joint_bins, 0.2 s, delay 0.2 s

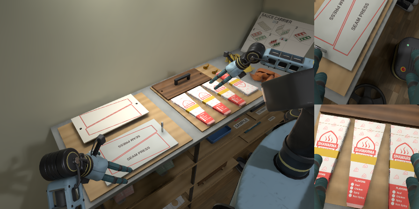R joints 64 102 -56 113 -90 62 -75, 473 -469 971, 57 0 -82, 0 -100 0, 112, tips 19 -66 131, 19 66 131, -19 66 131, -19 -66 131. L joints 39 50 -12 110 -88 102 -124, 462 220 972, 15 -55 -82, -96 -26 0, 112, tips 19 66 131, 19 -66 131, -19 -66 131, -19 66 131. Torso joints 601. Base. Camera 60 376 1562, 56 -53 -64, -71 -70 -4

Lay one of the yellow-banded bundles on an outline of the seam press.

128 130 127 129 130 127 127 255 128 128 128 128 128 128 128 128 128 128 128 128 128 128 129 130 128 128 130 255 128 128 128 128 128 128 128 128 128 128 128 128 128 159 148 119
